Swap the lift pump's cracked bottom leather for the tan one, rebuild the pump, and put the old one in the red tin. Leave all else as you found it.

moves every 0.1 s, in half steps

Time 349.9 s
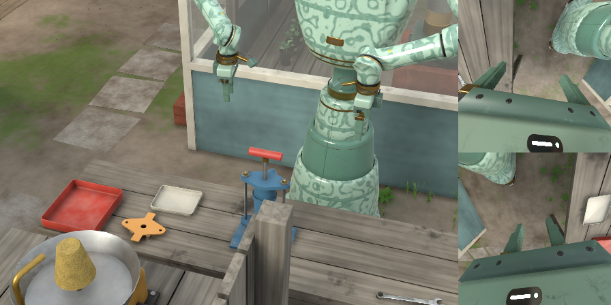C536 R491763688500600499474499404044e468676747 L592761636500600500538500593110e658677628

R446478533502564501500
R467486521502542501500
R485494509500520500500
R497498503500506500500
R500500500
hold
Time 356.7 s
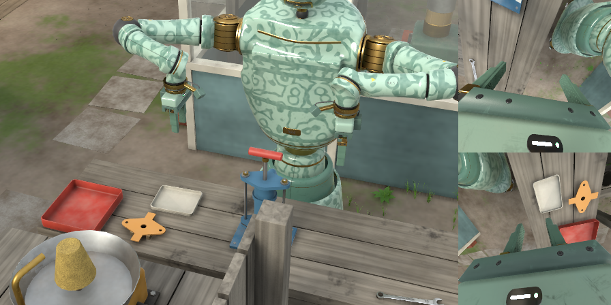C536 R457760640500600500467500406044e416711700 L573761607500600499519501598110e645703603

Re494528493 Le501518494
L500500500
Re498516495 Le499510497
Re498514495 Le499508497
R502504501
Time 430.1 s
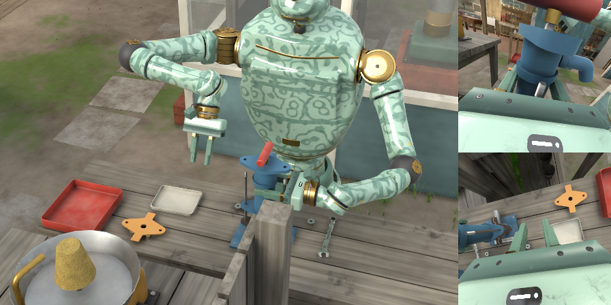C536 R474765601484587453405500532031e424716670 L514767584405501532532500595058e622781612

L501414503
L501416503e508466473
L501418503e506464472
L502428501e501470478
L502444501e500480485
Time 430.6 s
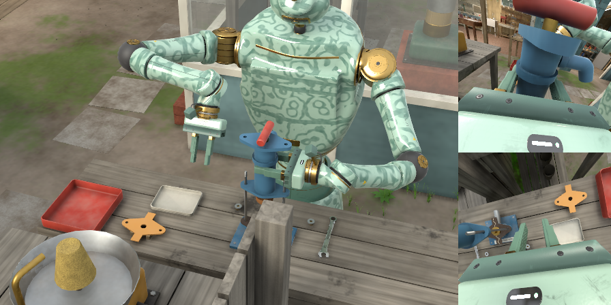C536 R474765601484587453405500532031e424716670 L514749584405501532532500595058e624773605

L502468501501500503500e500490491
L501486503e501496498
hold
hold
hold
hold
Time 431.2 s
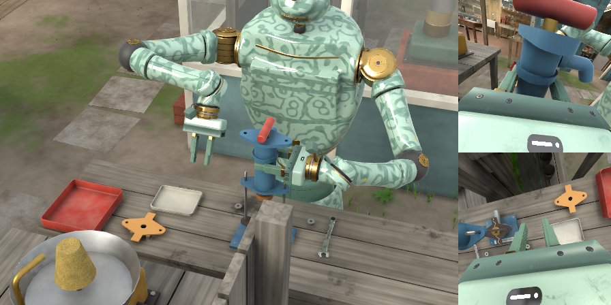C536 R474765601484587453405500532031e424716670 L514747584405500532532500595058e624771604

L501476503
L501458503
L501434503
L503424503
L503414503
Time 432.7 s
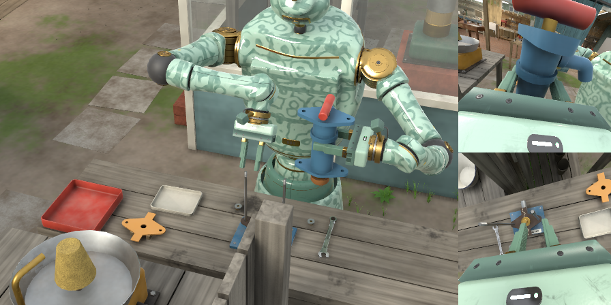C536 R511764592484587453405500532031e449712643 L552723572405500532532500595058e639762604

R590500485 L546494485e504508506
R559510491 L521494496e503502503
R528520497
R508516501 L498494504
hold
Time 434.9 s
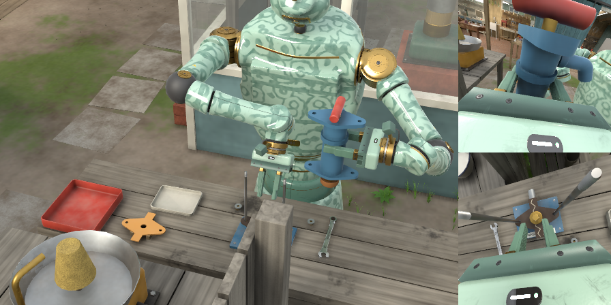C536 R520789588484587453405500532031e462723634 L556723570405500532532500595058e639763605

R493584477e511542494
R491560476e508534497
R492540483e505522498
R495520491e504510500
R499506497e503502499
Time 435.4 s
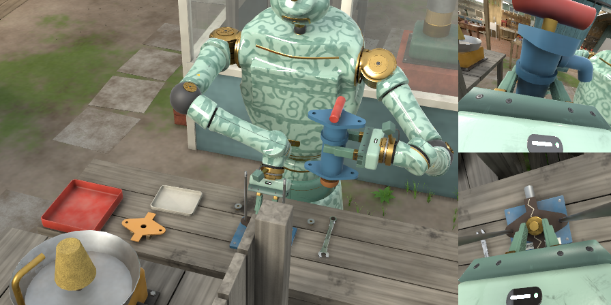C536 R518804582484587453405500532031e464730633 L556723570405500532532500595058e639763605

hold
hold
hold
hold
R499500502500500500469
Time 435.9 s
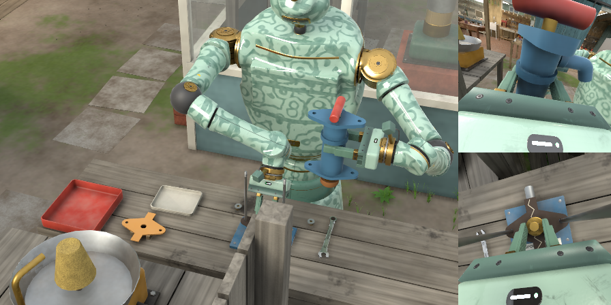C536 R518804582484587453405500532031e464730633 L556723570405500532532500595058e639763605

hold
hold
hold
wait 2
R501484503
R500468504
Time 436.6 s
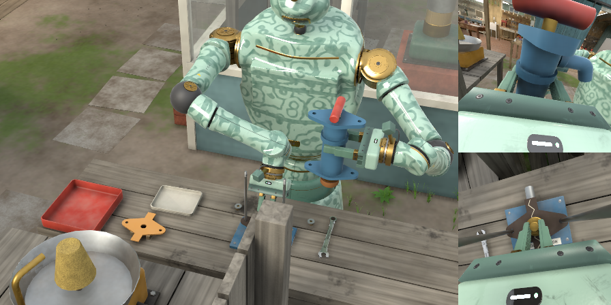C536 R519803582484587453405500532017e464730633 L556723570405500532532500595058e639763605

R501452507
R505450519
R515460546
R517478571
R493490576
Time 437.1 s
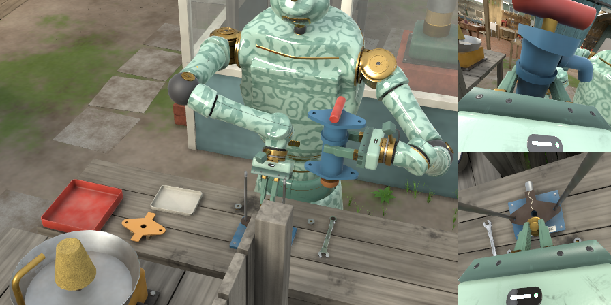C536 R521794592484587453405500532017e463723633 L556723570405500532532500595058e639763605

R459494565
R421496551
R400500539
R389500530
R387502523e409490574
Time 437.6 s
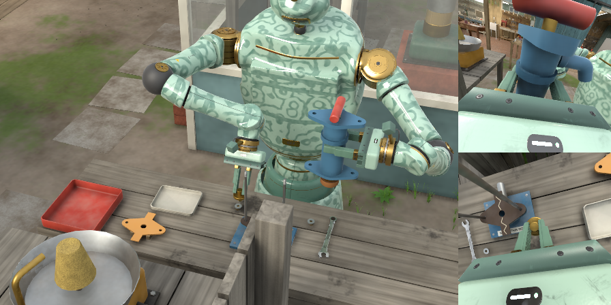C536 R498794603485587453405500532017e444721644 L556723570405500532532500595058e639763605

R387502514
R388504508
R385504502
R386504501
R386506501e448504589
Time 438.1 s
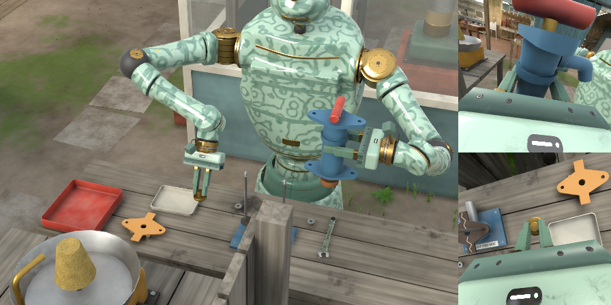C536 R469796604485587453405500532017e424721667 L556723570405500532532500595058e639763605

R387506499e460502581
R387504499e466504579
R389504500e473506571
R393504501e479506563
R400504500e487506549
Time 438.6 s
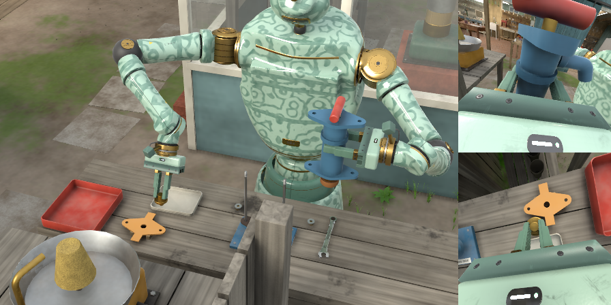C536 R440798603485587453405500532017e416722686 L556723570405500532532500595058e639763605

R429510502e494508530
R460512502e497504512
R486510503
R496502500500498500500 L501492503502500501500
hold
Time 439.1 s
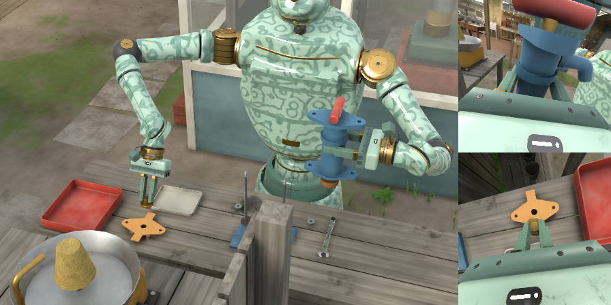C536 R433801602485587453405500531017e415724690 L556723570405500532532500595058e640763605

hold
hold
hold
R503498503
R504498502 L500492504
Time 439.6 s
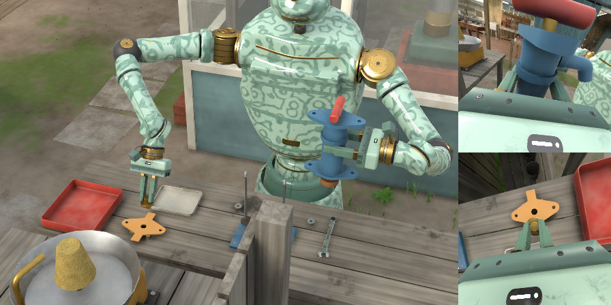C536 R433801602485587453405500531017e415724690 L556723570405500532532500595058e640763605

hold
R501496503
hold
hold
R496504485
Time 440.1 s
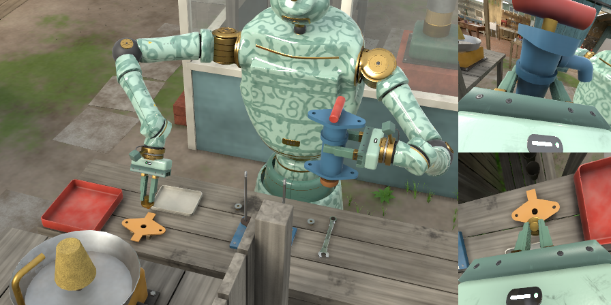C536 R433801602485587453405500531017e415724690 L556723571405500532532500595058e639763605

R489516469 L501492503
R486528457
R484536456
R490536472
R497530492
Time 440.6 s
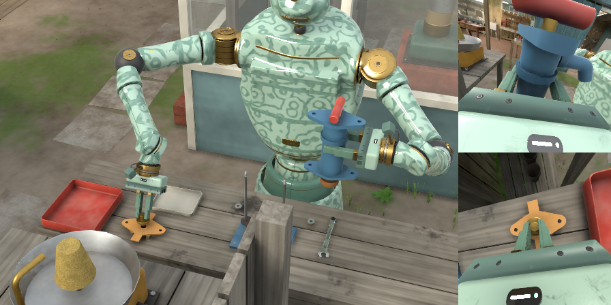C536 R430809592485587453405500531017e418727680 L556723570405500532532500595058e639763605

R499524502
R501518503
R501510503
R499500502498500499527
hold
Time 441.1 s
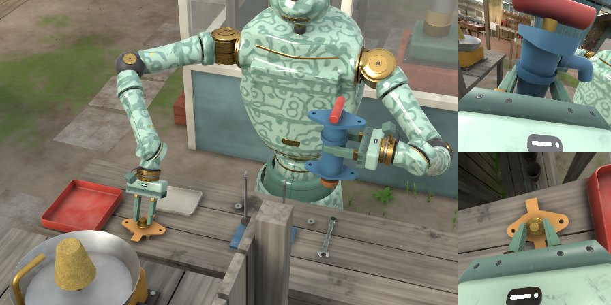C536 R430813592485587453405501531044e419730679 L556723570405500532532500595058e639763605

R500498504
hold
hold
hold
hold
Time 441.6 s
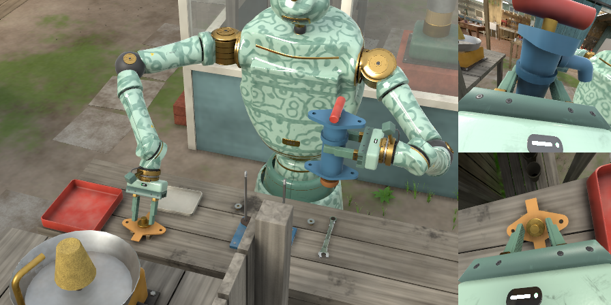C536 R430813592485587452405501531044e418730679 L556723570405500532532500595058e639763605

hold
R499496502
hold
hold
hold
R503482512
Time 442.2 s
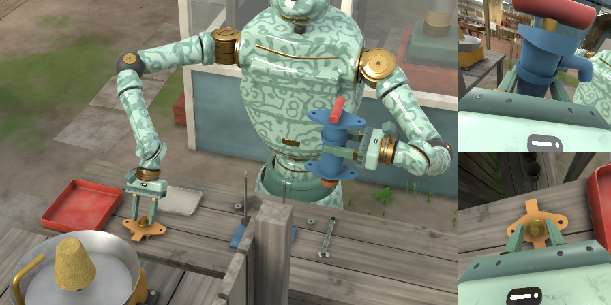C536 R430813592485587453405501531044e418730679 L556723570405500532532500595058e639763605

R510464522e494478519
R529446532e491468525
R552440540
R580456537
R599476528
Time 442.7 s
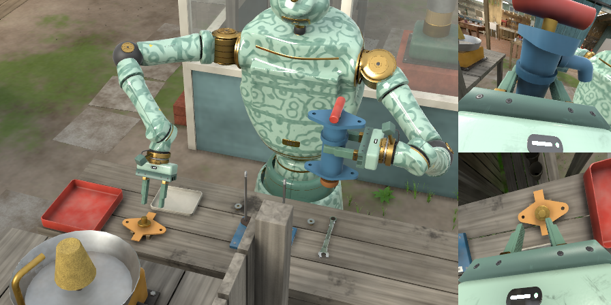C536 R440801600485587452405501531044e417724685 L556723570405500532532500595058e639763604

R612490523
R613492521
R615492522500500500500e530492432
R612492523e536492426
R612492523e546494420
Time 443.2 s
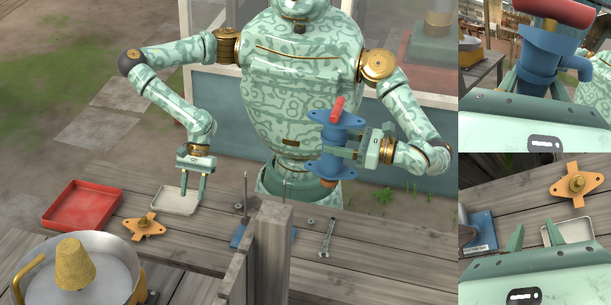C536 R469799605485587452405500531044e423723670 L556723570405500532532500595058e639763605

R612492523
R614492515
R614494508
R615496498
R611498485e596504420
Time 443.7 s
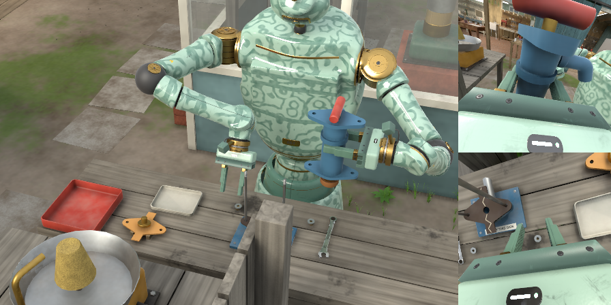C536 R498798607485587452405500531044e441724647 L556723570405500532532500595058e639763605

R612500474e604502427
R605502469e605492439
R586510468e592498455
R562516468
R533526475
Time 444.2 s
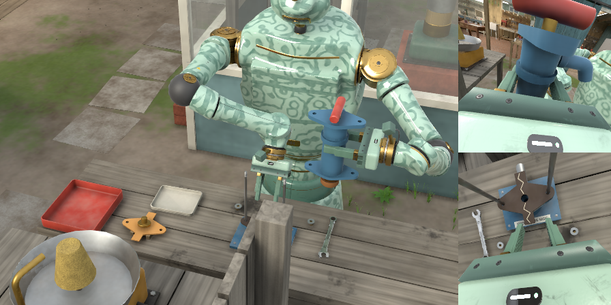C536 R522801599484587453405500531044e465724633 L556723570405500532532500595058e639763605

R510532478
R496534483
R493528486
R494514493
R498504499
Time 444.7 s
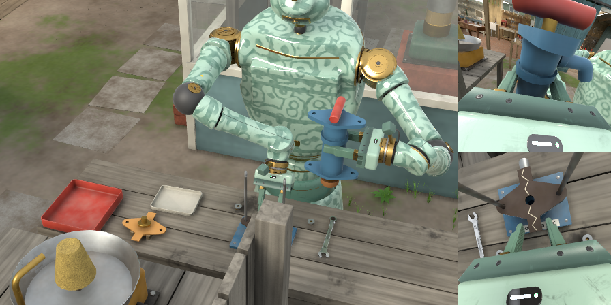C536 R523808594485587453405500531044e466730632 L556723570405500532532500595058e639763605

hold
hold
R499496502500500500460
R499496502500500500460
R499498502500500500464
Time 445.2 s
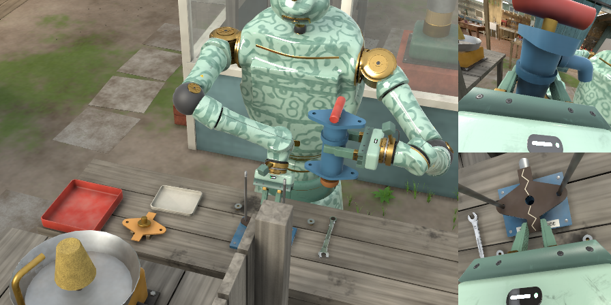C536 R523809594485587453405500531025e466730632 L556723570405500532532500595058e639763605

hold
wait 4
R500486504
R502470505500498500500
R500446504
R500430504
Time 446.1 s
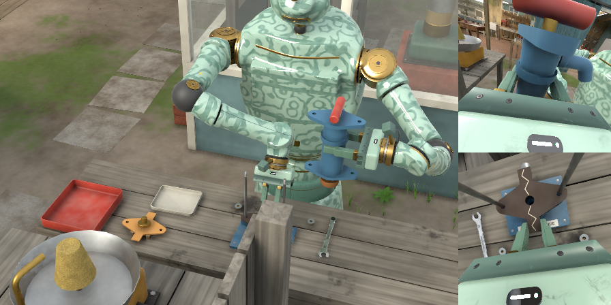C536 R523803594486587453405501530025e465727632 L556723570405500532532500595058e639763605

R501420503
R501418503
R501416503
R501416503
R501418503
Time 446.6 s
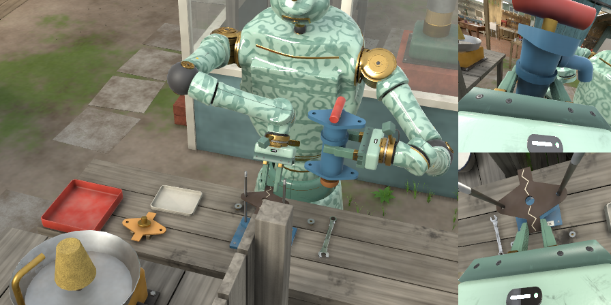C536 R523783595485587453405500530025e463713635 L556723570405500532532500595058e639763605

R500418504
R500416504
R501416503
R501418503
R493424506
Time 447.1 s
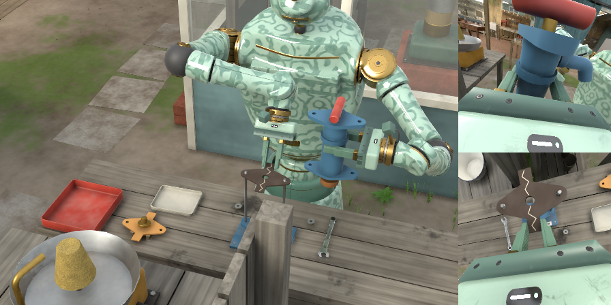C536 R523762595485587453405500530025e462701639 L556723570405500532532500595058e639763605

R466448509
R434476511500500500500
R405492513503500499500
R391498516
R385500518503500499500
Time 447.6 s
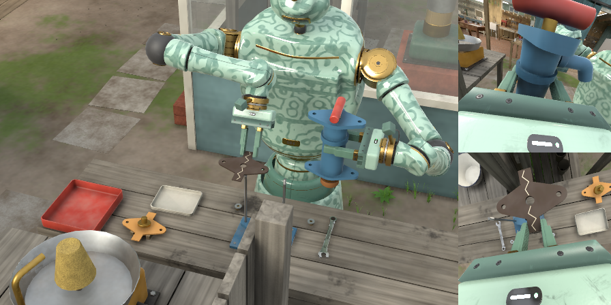C536 R505755597486587453405501530025e446699650 L556723570405500532532500595058e639763605

R390506517
R405532513502500501500
R424562508502500501500e451538542
R448590504e470546520
R467604501503500499500
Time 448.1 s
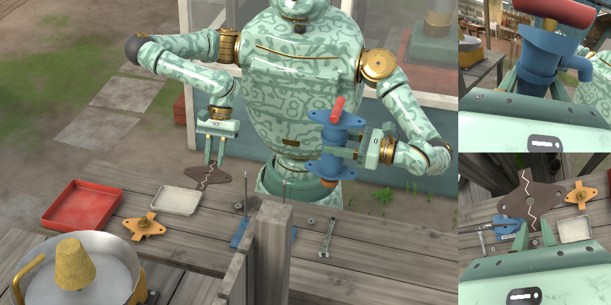C536 R483767599487588455404501529025e430708663 L556723570405500532532500595058e639763605

R478610501503500499500
R478612499
R478610499502502501500
R478610499
R482610501
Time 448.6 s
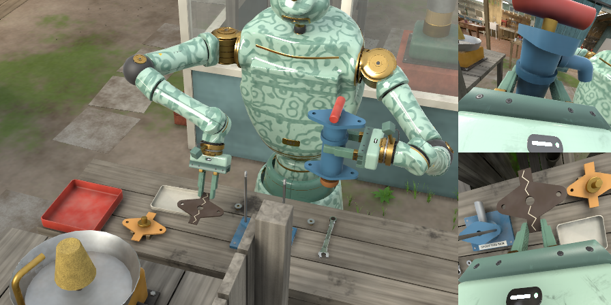C536 R477797598487590458405500530025e428725661 L556723570405500532532500595058e639763605

R487608501501500498500e504560495
R492594503
R498574504
R501550503
R501530503
